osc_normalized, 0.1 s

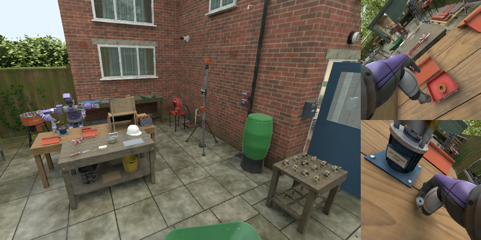R 418 -266 777, 1 0 -100, 100 5 1, 20, tips 15 29 124, 24 65 125, 6 65 125, -10 40 65. L 495 231 1003, 3 9 -100, -100 -1 -3, 49, tips 15 -3 124, 15 -90 125, 6 -44 74, -10 -40 66. Base. Camera 4045 544 2097, -85 40 -34, 42 91 1

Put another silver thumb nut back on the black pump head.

[0.000, 0.000, 0.006, 0.000, 0.000, 0.007, 0.91, 0.000, 0.000, 0.000, -0.002, -0.006, -0.002, 0.000, 0.000, 0.000, 0.000, 0.000, -0.008, 0.000, 0.000, 0.000, 0.000, 0.000, 0.000, -0.03, 0.000, 0.000, 0.000, 0.000, 0.000, 0.000, 0.000, 0.000, 0.000, 0.000, 0.000, 0.000, 0.000, 0.000, 0.000]
